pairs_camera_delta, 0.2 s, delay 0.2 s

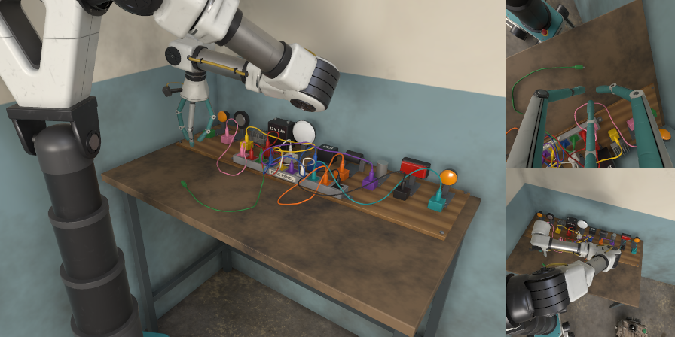R -183 -89 1198, -12 80 59, 6 -58 81, 26, tips 0 -19 199, 17 9 199, -17 10 199. Base. Camera 608, -1 -89 -46

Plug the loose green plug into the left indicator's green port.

position x=-16 y=+57 z=-32 rotation rx=+1.4 ry=+15.8 rz=+12.7 grip=-1 index index_x=+0 index_y=+0 index_z=+0 middle middle_x=+0 middle_y=+0 middle_z=+0 | base forward=+0 left=+0 turn_left=+0.0
